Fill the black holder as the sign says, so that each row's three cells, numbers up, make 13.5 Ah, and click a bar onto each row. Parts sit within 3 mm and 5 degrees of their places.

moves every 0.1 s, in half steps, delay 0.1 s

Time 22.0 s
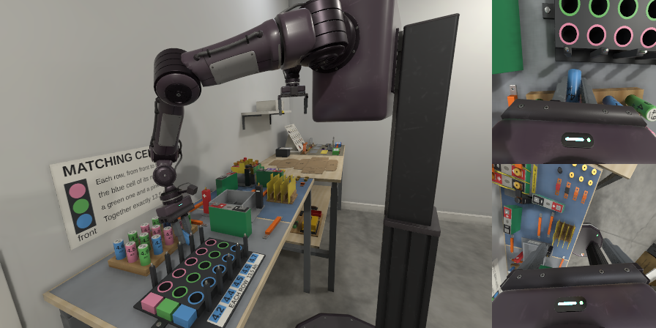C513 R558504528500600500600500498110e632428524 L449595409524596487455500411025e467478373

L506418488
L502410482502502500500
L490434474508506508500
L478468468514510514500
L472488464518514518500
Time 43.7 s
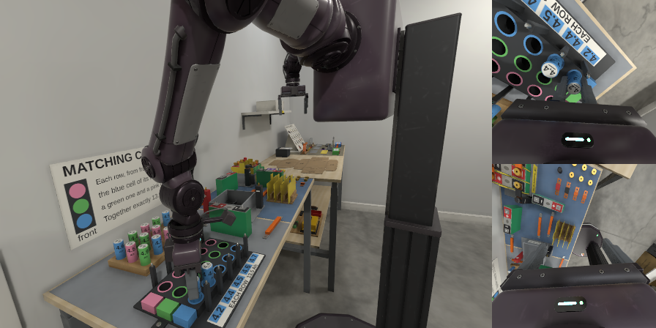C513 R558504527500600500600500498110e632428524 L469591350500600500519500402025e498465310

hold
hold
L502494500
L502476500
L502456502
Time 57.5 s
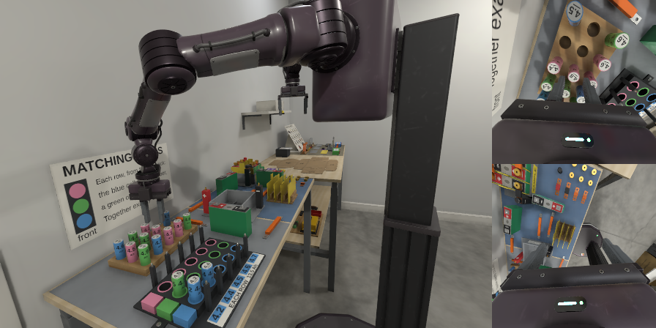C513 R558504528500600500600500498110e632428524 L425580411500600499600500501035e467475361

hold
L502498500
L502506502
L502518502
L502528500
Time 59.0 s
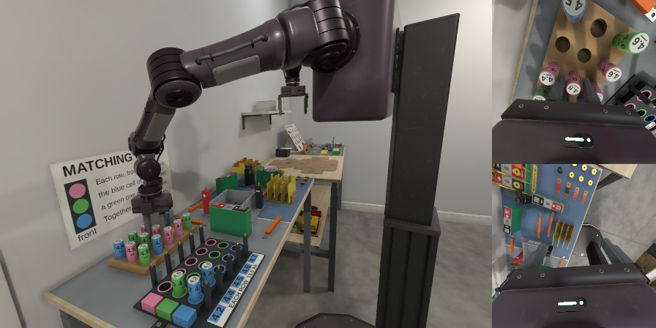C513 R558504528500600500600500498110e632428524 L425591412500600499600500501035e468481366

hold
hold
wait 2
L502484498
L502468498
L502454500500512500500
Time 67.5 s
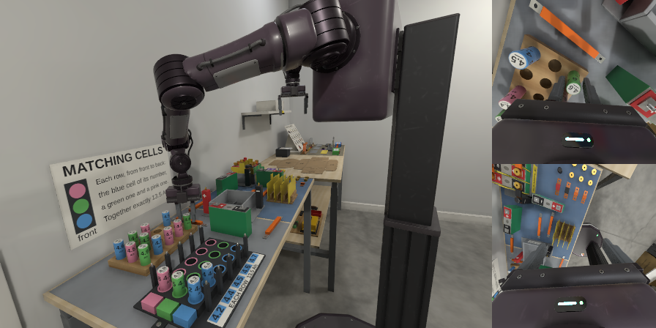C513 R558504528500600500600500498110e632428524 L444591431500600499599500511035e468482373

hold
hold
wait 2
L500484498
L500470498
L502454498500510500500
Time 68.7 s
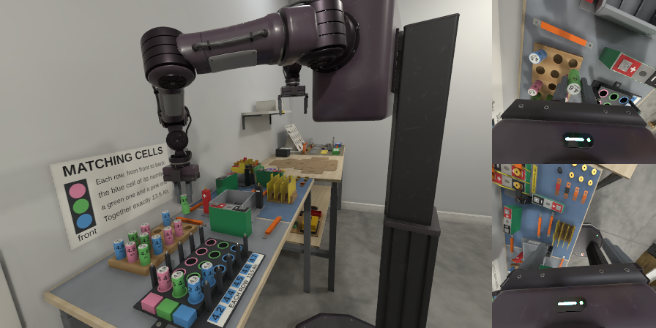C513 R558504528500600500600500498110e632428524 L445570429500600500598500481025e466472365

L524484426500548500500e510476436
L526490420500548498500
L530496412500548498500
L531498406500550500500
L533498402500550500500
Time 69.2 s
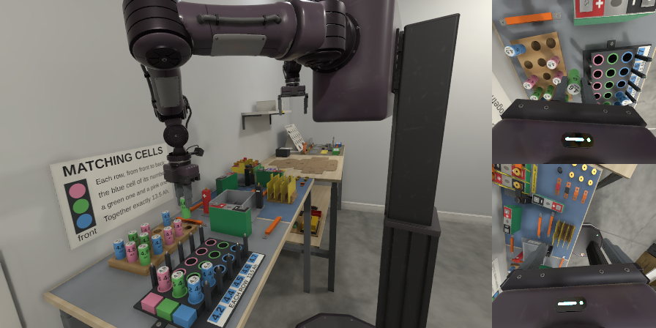C513 R558504527500600500600500498110e632428524 L452567407500600500580500439025e470466345

L533498404500550500500
L531498406500550500500
L530498414500550500500
L524500428500550500500
L522504440498548500500
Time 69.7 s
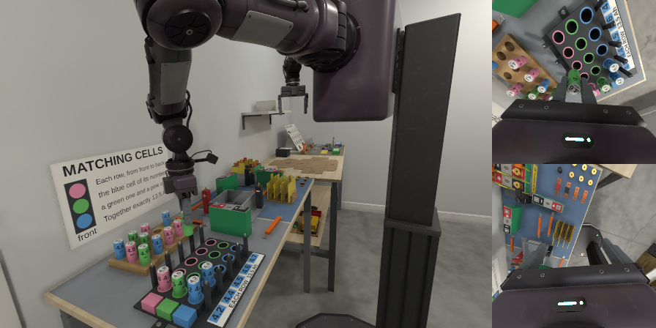C513 R558504527500600500600500498110e632428524 L459567384500600500547500412025e485465322

L522508438498536500500
L524514434500524500500
L518532450500512500500
L510546470500504500500
L506548488
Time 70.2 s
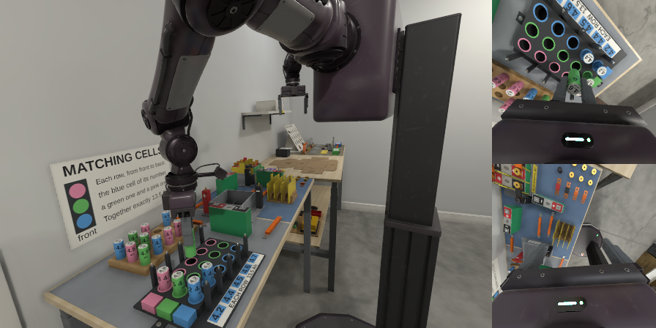C513 R558504527500600500600500498110e632428524 L464571367500600500519500402025e496465311

L502540498
L502522502
L502504500
hold
hold
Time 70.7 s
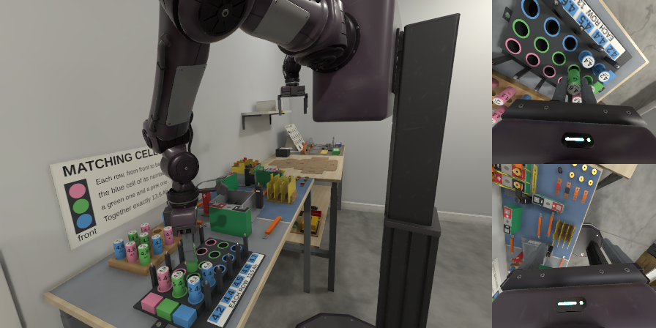C513 R558504527501600500600499498110e632428524 L465580366500600500519500402025e494466313

hold
hold
L500498502
hold
hold
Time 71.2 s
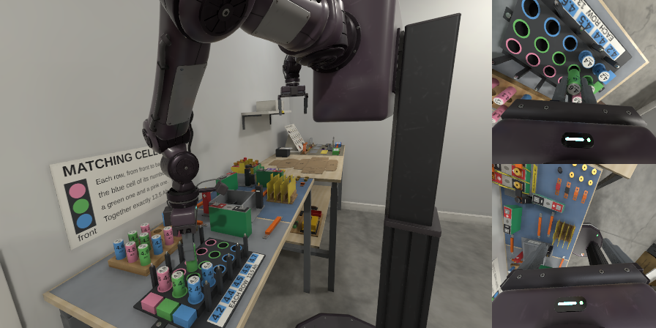C513 R558504527500600500600500498110e632428524 L465580366500600500519500402025e494466313

hold
L502512500
L502528500
L502534498
L502534498
L502532498
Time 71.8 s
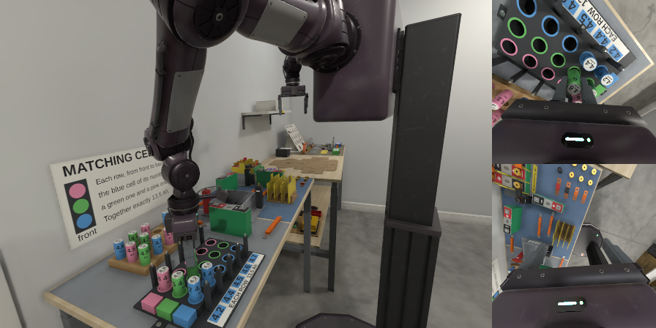C513 R558504527500600500600500498110e632428524 L465585366500600500519500402025e491467316

L502526500
L504514500
hold
hold
hold
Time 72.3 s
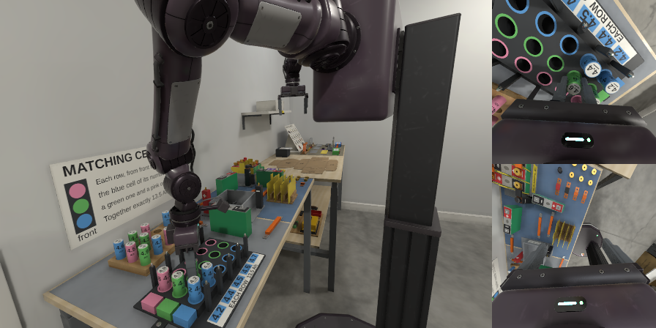C513 R558504527500600500600500498110e632428524 L465591366500600500519500402025e488469318

L502500500500500500510
hold
hold
hold
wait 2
L502486498
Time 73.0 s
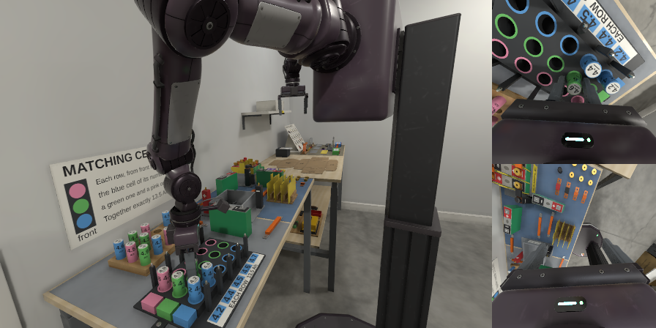C513 R558504527500600500600500498110e632428524 L465591366500600500519500402035e488469318

L502464498
L492442504
L474426514500498500500
L458436520500478500500
L444462526500446500500
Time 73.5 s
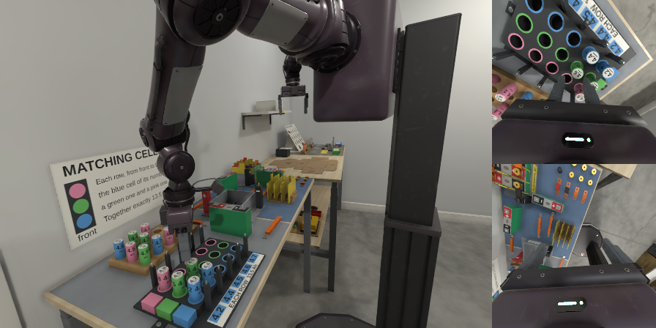C513 R558504527500600500600500498110e632428524 L462580367500600500519500402035e492466315

L432486532500422500500
L420494536500416500500e446506556
L414498540500416500500e442506568
L410498542500416500500e444506574
L420498538500414500500
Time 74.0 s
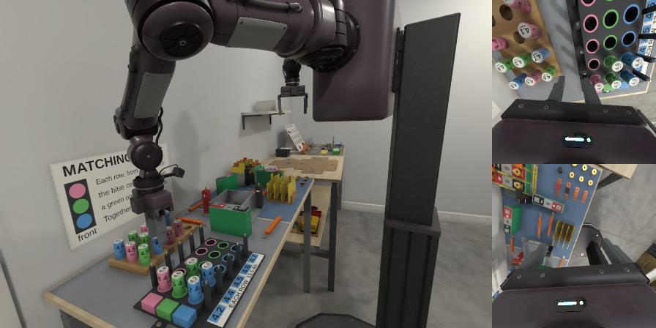C513 R558504527500600500600500498110e632428524 L439575378500600500581500442035e481467326

L430498532500414502500
L438502528500424502500
L438506528500438500500
L446514524500458500500
L462524518
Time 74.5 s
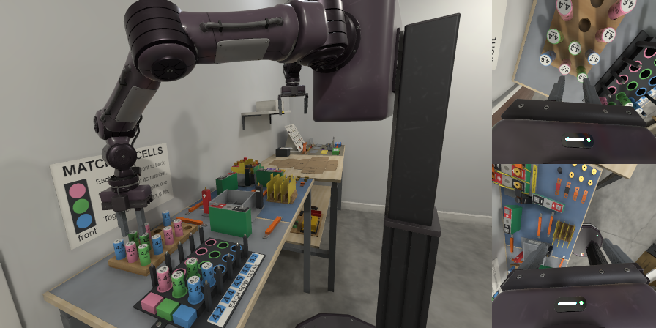C513 R558504527500600500600500498110e632428524 L420576386501600500600499508035e472471343

L482522510
L496510502
L502500498
hold
hold
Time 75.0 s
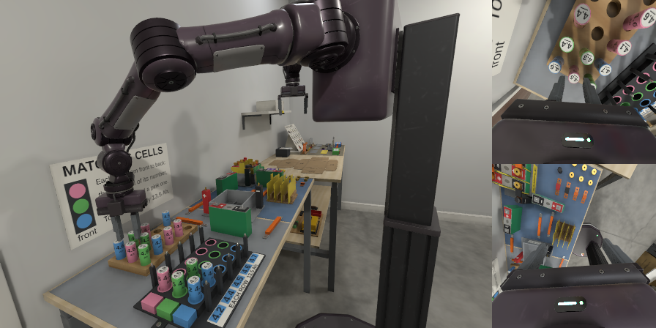C513 R558504527500600500600500498110e632428524 L416580388500600500599500511035e469474351

hold
L502512500500496500500
L502524498500492500500
L504532498
L504536498
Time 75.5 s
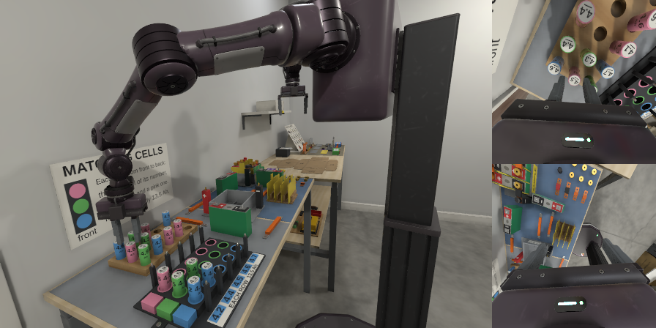C513 R558504527500600500600500498110e632428524 L416583388500600500599500514035e469476352

L504534500
L504526500
L502512500
L502502498
hold
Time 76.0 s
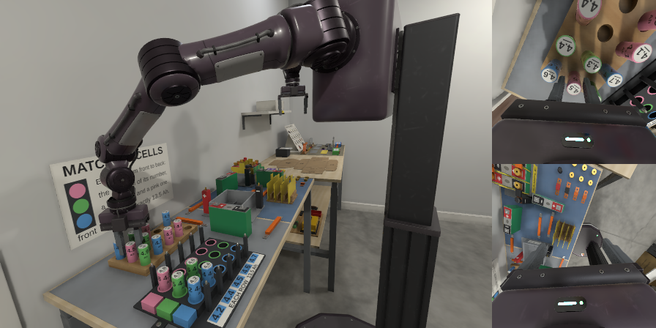C513 R558504527500600500600500498110e632428524 L416591388500600500599500515035e469480355

L502498500500500500465
hold
hold
L504498498
hold
hold
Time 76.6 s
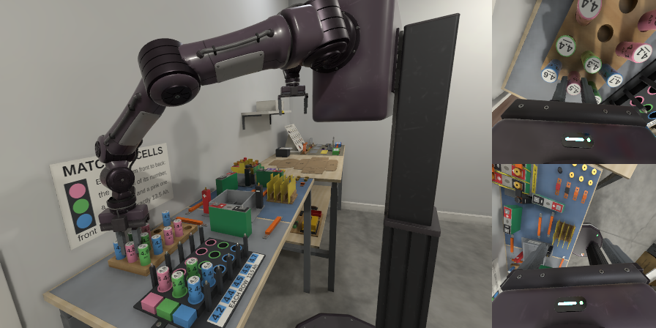C513 R558504527500600500600500498110e632428524 L416591388500600500599500515025e469480356

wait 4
L504496498
hold
hold
hold
L502484500
L502466500500502500500
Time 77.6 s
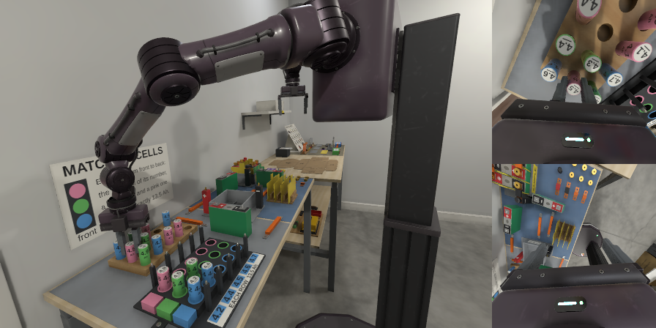C513 R558504527500600500600500498110e632428524 L416591388500600500599500515025e470480355

L504448498500518500500e496466488
L506434498500540500500
L512418494500558500500
L524414490500568500500
L546436482500572500500
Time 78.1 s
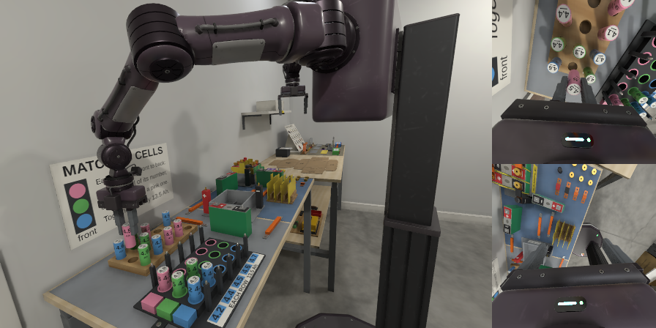C513 R558504527500600500600500498110e632428524 L418574387500600500598500480025e470471348

L564466472500574500500
L580486464500574500500
L588494460500574500500
L590498460500574500500
L584500464500572498500
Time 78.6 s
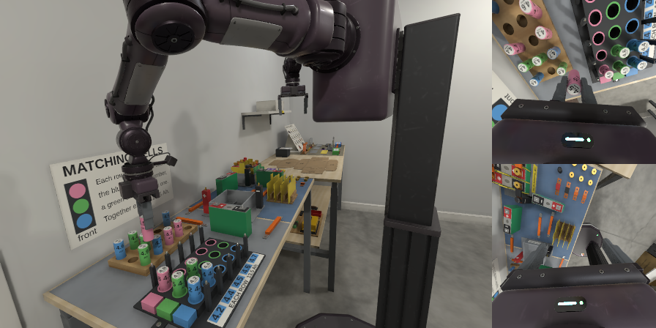C513 R558504527500600500600500498110e632428524 L435567379499600500567500426025e479465329

L574504468500566498500
L564512472500556500500
L548530480500532500500
L534548486
L518552492500502500500
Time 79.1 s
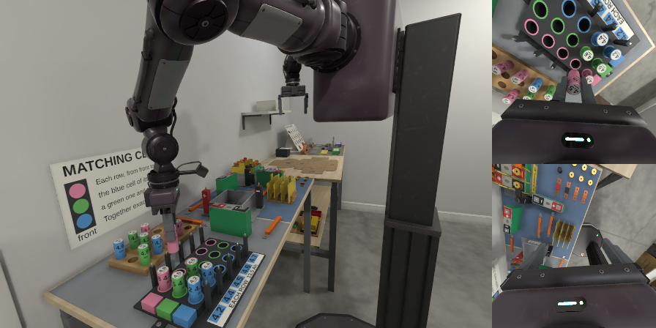C513 R558504527500600500600500498110e632428524 L454572371500600500519500402025e489465317

L504542498
L502524500
hold
hold
hold
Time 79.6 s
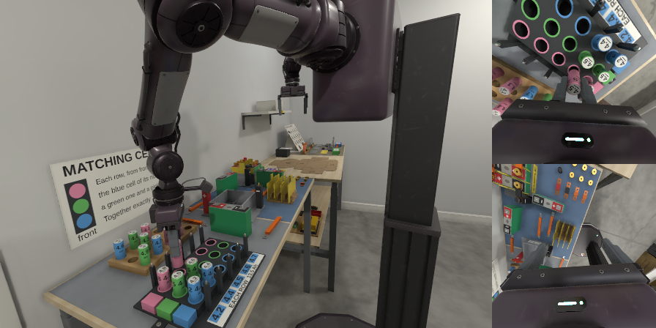C513 R558504527501600500600499498110e632428524 L455580370500600500519500402025e487467319

L502512500
L500526500e480502520
L500534500
L500532500
L504532498
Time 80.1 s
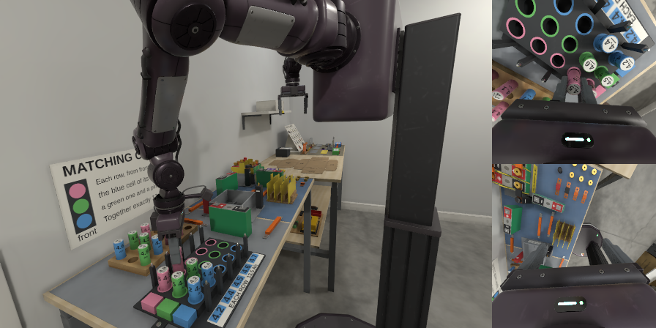C513 R558504527500600500600500498110e632428524 L455586370500600500519500402025e485467322

L504526498
L502514498
L502502500
hold
hold
L502498500500500500510
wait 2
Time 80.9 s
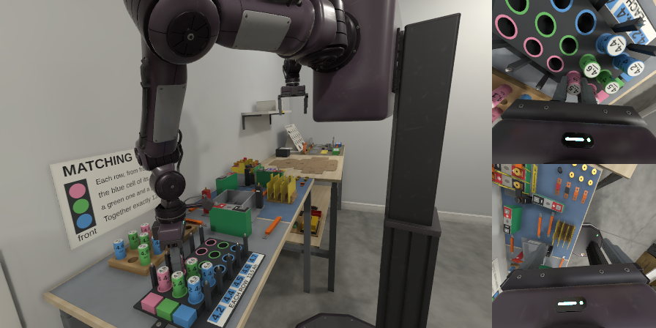C513 R558504527500600500600500498110e632428524 L455591370500600500519500402025e483469324

hold
hold
hold
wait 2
L502486500
L502464500
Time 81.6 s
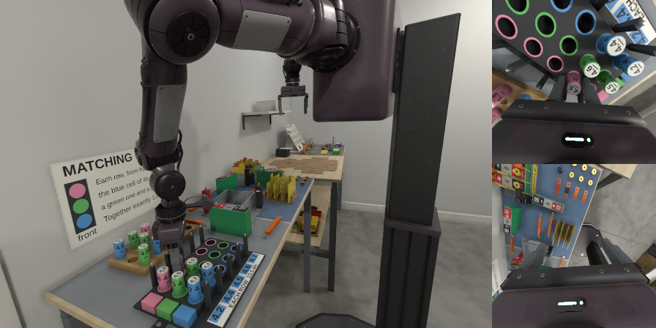C513 R558504527500600500600500498110e632428524 L455591370500600500519500402035e483469324

L498442510
L490428526
L480436544500486500500
L474464556502458498500
L470486568504440496500
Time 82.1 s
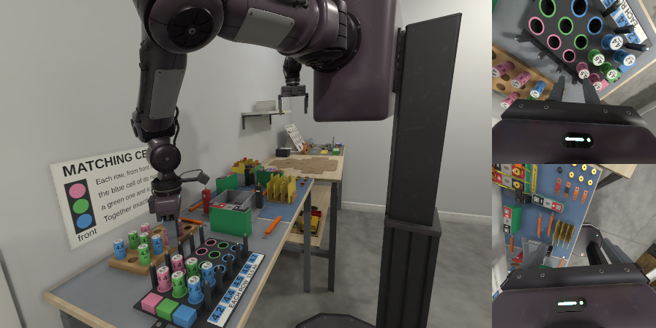C513 R558504527500600500600500498110e632428524 L452576375500600500523500403035e484466322

L466496578504436496500
L462498586504436498500
L461498592504434498500
L459496596504434498500
L457498596504434498500
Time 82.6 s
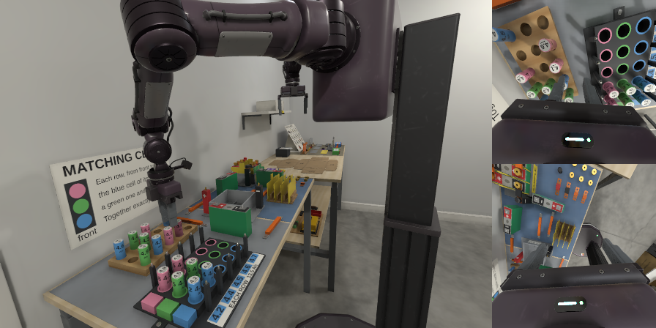C513 R558504527500600500600500498110e632428524 L441575400502600505578502437035e473468339

L457498594504434498500
L459498592504434498500
L464500580504434500500
L470500564504434500500
L474502556504444498500
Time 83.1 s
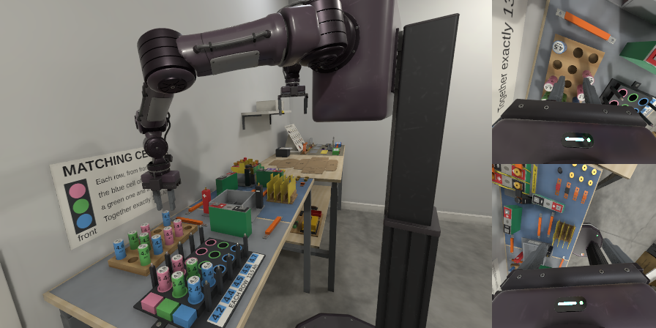C513 R558504528500600500600500498110e632428524 L430575423500600508599501489035e467474361

L472506560504458500500
L474514554502474500500
L480524540
L490522522
L498510506500500502500
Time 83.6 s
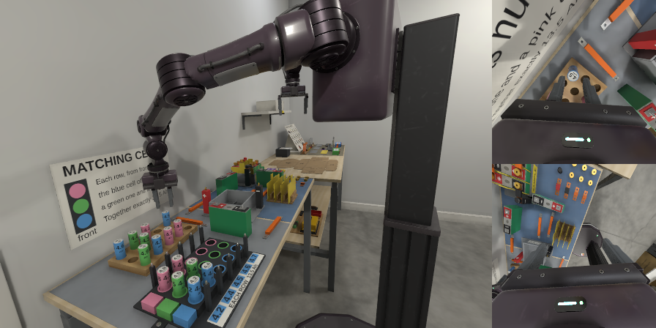C513 R558504528500600500600500498110e632428524 L423579438498600510597499523035e468480379

hold
hold
hold
hold
hold
